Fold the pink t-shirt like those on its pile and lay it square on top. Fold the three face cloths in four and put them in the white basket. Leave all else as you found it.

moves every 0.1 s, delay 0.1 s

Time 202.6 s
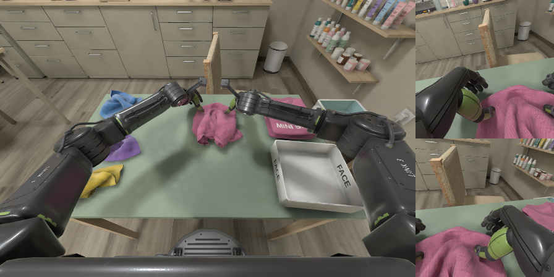C551 R522621386461586533555493583043t515518624i521576626m504576625r487577622l472579609e586570300 L489621392545588515519507402044t515482624i521424625m504424625r488423622l472421609e419581303 E500552

hold
Lt500501500
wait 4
Rt500499500
hold
Lt499500500
Rt500501500i500498500r500493500l501493500 L500500498t500499500i500501500m500501500r500507500l501506500
R499500498t501508499i500495499m500498500 L500501498t500492499i500504499m500503499
R499502498t500505500i500495500m500495500r500495500l500496500 L500502497t500495500i500505500m500505500r500505500
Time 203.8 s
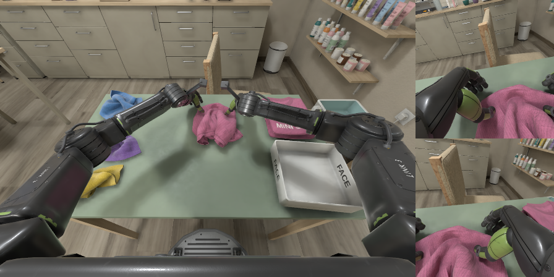C551 R522622386461586533555493583043t515517624i521576626m504576625r487577622l472579609e586570300 L489622392545588515519507402044t515483624i521424625m504424625r488423622l472421609e420581303 E500552

R499503497t500504500l500499500 L500502497
R499502497t500504500i500497500m500499500r500497500l500497500 L500502497t500496500m500501500r500502500l500503500
R499500498t499499500i500498500m500499500r500499500l500499500 L500500497t499501500m500501500r500501500l500501500
R499499498t499503500i500495500m500495500r500495500l500495500 L500500496t499497500i500505500m500505500r500505500l500504500
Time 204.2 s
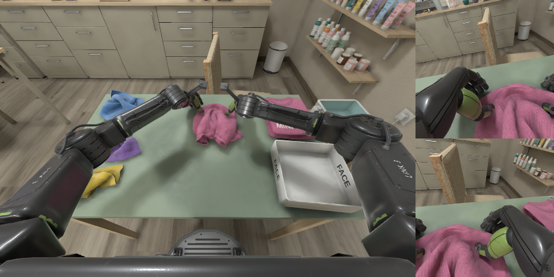C551 R522623386461586533555493583033t516523624i521571626m504571625r487571622l473573609e586571300 L489623391545588515519507402034t516477624i521428625m504428625r488429622l473427609e419582303 E500552

R498499497t499503500m500495500 Lt499497500m500505500l500504500
Ri500494500m500495500r500495500l500495500 L501499497i500505500m500505500r500505500l500505500
R499500498t500503500m500495500r500496500l500496500 L501499496t499497500i500505500m500505500r500504500l500504500
R499500497t500503500i500494500m500495500r500495500l500495500 Lt499497500i500505500m500505500r500505500l500505500
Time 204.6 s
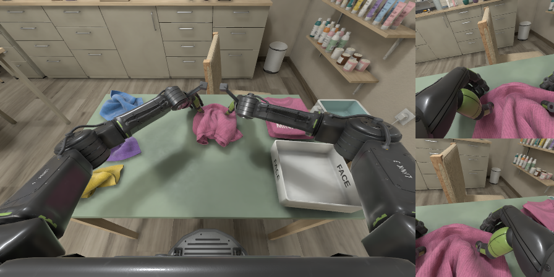C551 R521623385462586533555493583024t515526624i521565626m504567625r487566622l472568609e586571300 L490623390545588515519507402025t516473624i521433625m504433625r488434622l473432609e419583303 E500552

R498500497t500504500i500496500m500495500r500495500 L500500497t500497500i500505500m500505500l500505500
R498500497t499509500i500495500m500495500r500495500l500495500 L500500497t500497500i500505500m500505500r500505500l500505500
Rt499504500m500495500r500495500 L500499497t500497500i500505500m500505500l500504500
R498500497t499504500i500494500m500495500r500495500l500494500 L501499496t499497501i500505500m500505500r500505500l500505500
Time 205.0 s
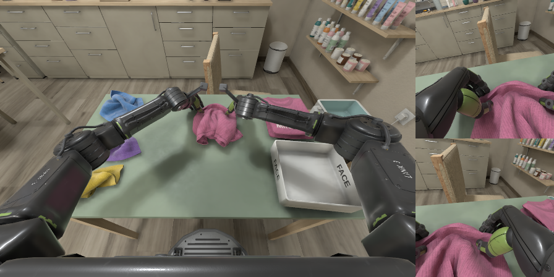C551 R521623384462586533555493583014t516531624i521560626m504561625r487561622l472562609e586571300 L490624389545588515519507402015t516469624i521439625m504439625r488439622l473438609e418583302 E500552

Rt500504500i500494500m500495500r500494500l500494500 Lt499497501i500506500m500506500r500505500l500506500
R499501497i500493500m500495500r500494500l500494500 L500500497t499496500i500506500m500506500r500505500l500506500
Rt500505500i500493499m500495500r500494500l500494500 Lt500494500i500506500m500506500r500505500l500506500
R499501498t500505500i500493498m500494500r500494500l500494500 Lt499494499i500506499m500506499r500505500l500506500
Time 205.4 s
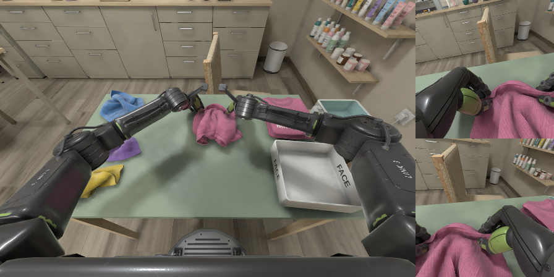C551 R521623384462586533555493583005t515535625i521555626m504556625r487557622l472556610e586571300 L490623388545588515519507402007t515466625i521444626m504444626r488445622l472443610e418583302 E500552

Rt500506499m500494499r500494499 Lt499495500i500506499m500506500r500505500l500505500
Rt501506499m500493499r500494499 Lt499493499i500506498m500506499r500505500
Rt502514495i499492497m500495497 Lt500493498i499505499m500503499
Rt503527489i498486494m501493495 Lt501478492i498512495m501507496
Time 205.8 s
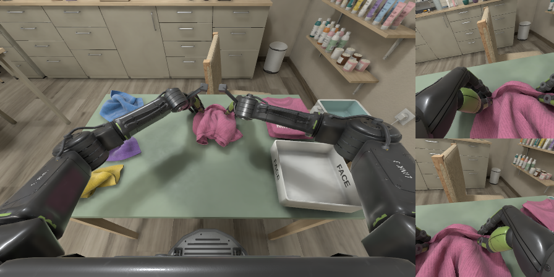C551 R520623384462586533555492583001t514535625i522551626m504552627r487549622l472550610e586572300 L490623388545588515519507402000t516463626i521449626m504449627r488451622l472450610e418583302 E500552

Rt505538481i497479490m501490493 Lt503467484i498518492m501510494
Rt505537482m501489494 Lt504462481i498520490m501512493
Lm501511494
hold
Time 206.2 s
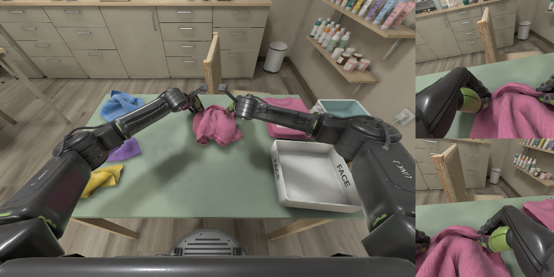C551 R520623384462586533555493583000t514537625i521550626m503552626r487548621l472550610e586572300 L490623388545588515519507402000t515462625i520449626m503450626r488453622l472451610e418583302 E500552

hold
hold
hold
R500497498500497499500 L500495498
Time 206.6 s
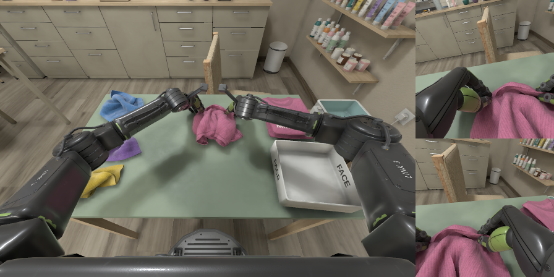C551 R520623384462586533555493583000t515537625i522551626m503551625r487547621l472550610e586572300 L490623388545588515519507402000t515460625i522450625m505449626r488453622l472451610e418583302 E500552

R500492498499494499500 L500491497500502501500
R501487499499492498500t504533484i497481491m502491495 L499486496501504502500t504468484i497518491m500511494
R502484499499490497500t503525490i498485494m502494497 L498484495501504502500t503474488i498515493m500509495
R502484498499489497500t502518494i498489496m501496498e507485500 L498483495500504502500
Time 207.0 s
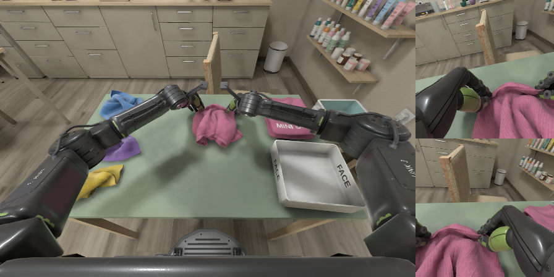C551 R521620383461587529548493587000t515538625i522551626m503550625r487547621l472550610e588569299 L490621387544589514516508402000t515460625i522450625m505449626r488453622l472451610e417582302 E500552

R502483499499490497500e506485500 L499483495500504502500t503473488i498517493m499510495
R502483499499490498500m500495498e505486500 L498483496500504502500
R502484499499490498500t503518493i498489495 L498484496500504502500t505472487i501518492
R502486498499491497500 L499486496500504501500i498515493m502512494
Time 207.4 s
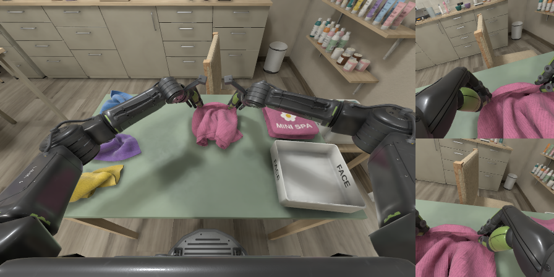C551 R521614383461590521534492594000t514538625i522551626m504551625r487547621l472550610e591563299 L489614385542590512510508401000t514457624i521452625m503448627r488453622l472451610e414578303 E500552

R501489498500493498500 L499489496499503501500t504474487
R500493499500496499500m501494497 L499492498500502501500
Lt505473487i497517492
Lt505473486m503513494
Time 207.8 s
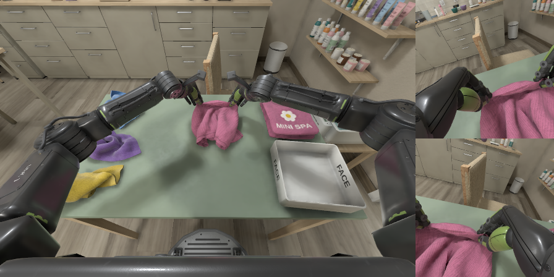C551 R522610382462591517523492597000t514539625i523551626m504551626r487547621l472550610e593560298 L489610384540591510505508400000t514456623i522452625m502448627r488453622l472451610e413576303 E500552

Lt505472486
Lt505472485i497518491m503513493
Lt506471485
R500497498 L500497498t506470484i497518491m504514493
R500493497500499500500 L499493496i497518491
R500486495501497499500 L499486494501501501500
R501479492501496498500 L499478492501502501500
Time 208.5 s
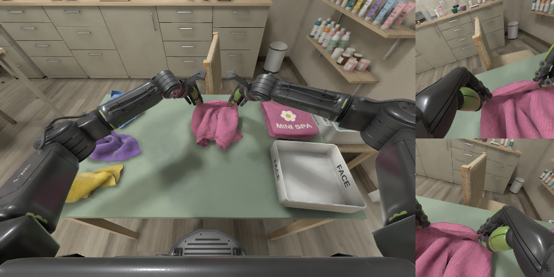C551 R522609382462591516523492597000t514539625i523551626m504551626r487547621l472550610e593559298 L489609384540591510505508400000t513454623i522453625m501448627r488453622l472451610e412575303 E500552

R500473490501496498500 L499472490501503501500e493485502
R500469489501495499500 L499469488501503502500
R500468489501495498500e508482496 L499469488501503502500
R500468488502495498500e507482496 L500469488501503501500e498493501
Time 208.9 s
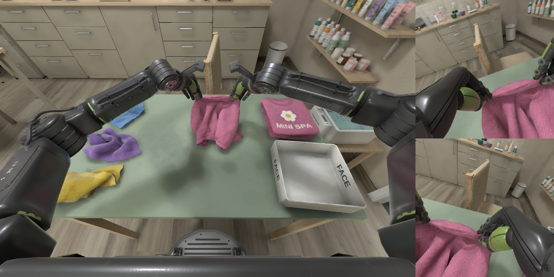C551 R522598378463592515516490598000t514539625i523551626m504551626r487547621l472550610e596554297 L488598380539592510501510401000t512453623i521453625m501448628r488453622l472451610e409570304 E500552

R500469488502495498500e507484495 L499469487501503502500e494486500
R500469488501495498500 L499469487501502502500e494481501
R500468488501495499500 L499469487502502501500e495482501
R499468487501496499500 L500469486501502501500e496487500
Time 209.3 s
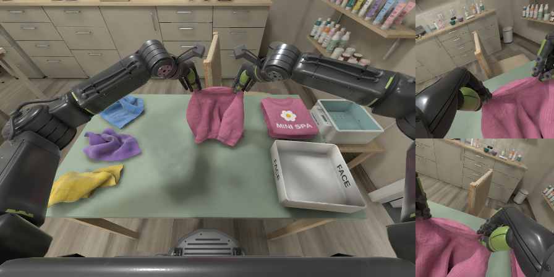C551 R523587374465592515509487599000t514539625i523551626m504551626r487547621l472549610e599546294 L488586375537592510497512401000t512453623i521453625m501448628r488453622l472451610e407564304 E500552

R500468487501497499500 L499468486501502501500e498485501
R500469486501497499500 L499469486501502501500
R500469486 L500470486501502501500
R499469486500498499500 L500469486501502501500
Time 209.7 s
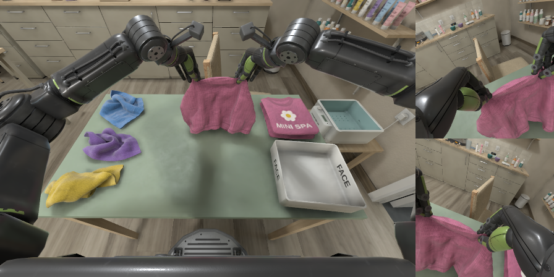C551 R523572368465593515503485599000t514539625i523551626m504551626r487547621l472549610e602540291 L487571369536593511494514401000t512453623i521453625m501448628r488453622l472451610e405557304 E500552

R499469486501497499500 L500470486501502501500
R500471486501497499500 L499472486
R500475488501498499500 L499474487501501501500
R499480491501498499500 L500480489
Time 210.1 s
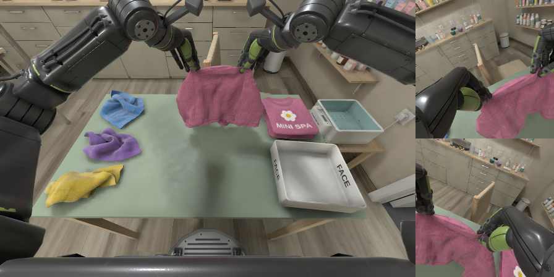C551 R523559362466593515499484599000t514539625i523551626m504551626r487547621l472549610e603535289 L487559363535593512492515402000t512453623i521453625m501448628r488453622l472451610e405551304 E500552

R499486493 L500486493500501500500
L500493497500501500500
hold
hold
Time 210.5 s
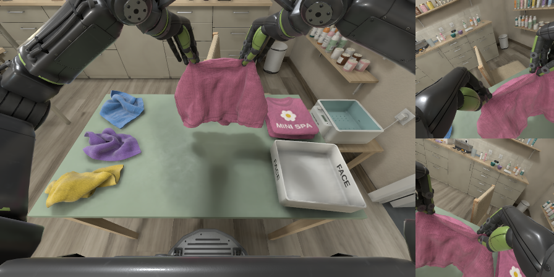C551 R523553360467593515498483599000t514539625i523551626m504551626r487547621l472549610e603533289 L487553361535593512490516402000t512453623i521453625m501448628r488453622l472451610e405548305 E500552

L499499499
hold
hold
hold
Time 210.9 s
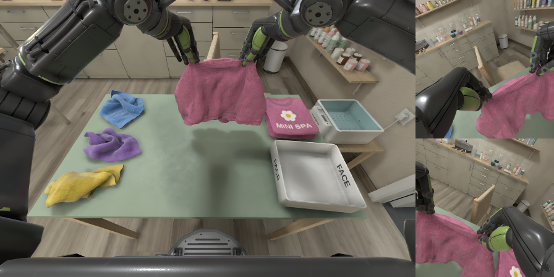C551 R523553360467593515498483599000t514539625i523551626m504551626r487547621l472549610e603533289 L487553361535593512490516402000t512453623i521453625m501448628r488453622l472451610e405548304 E500552

L499499499
hold
hold
hold
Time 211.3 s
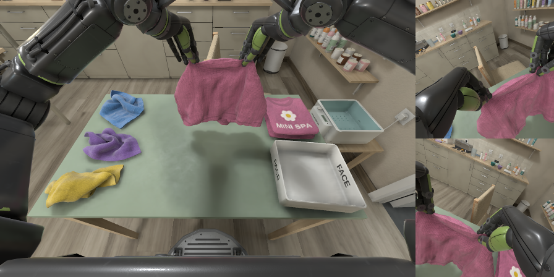C551 R523553360467593515498483599000t514539625i523551626m504551626r487547621l472549610e603533289 L487553361535593512490516402000t512453623i521453625m501448628r488453622l472451610e405548304 E500552

hold
hold
hold
hold
